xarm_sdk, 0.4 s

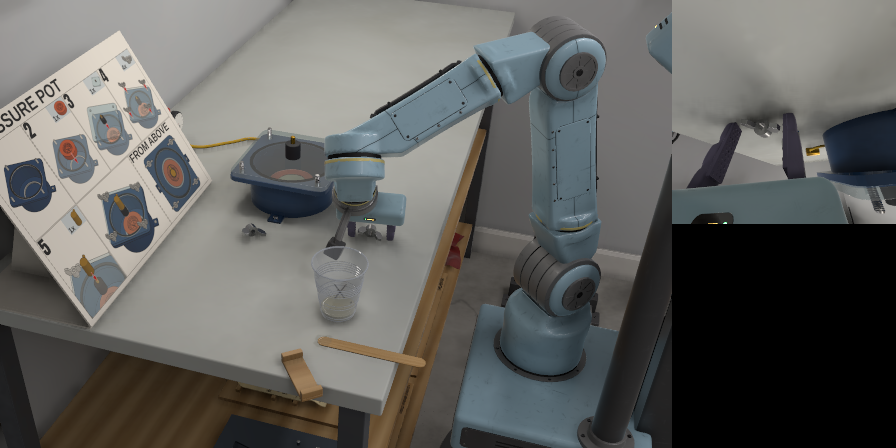R 390 123 15, 7 -42 -91, 99 16 0, 51. Camera 132 1173 732, 22 -81 -55, -96 -29 3
arm.set_servo_cartesian([390.2, 122.6, 14.6, 180.0, 24.8, 98.9])
arm.set_gripper_position(599)

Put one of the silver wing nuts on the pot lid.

arm.set_servo_cartesian([390.1, 122.5, 12.7, 179.9, 24.8, 98.9])
arm.set_gripper_position(396)
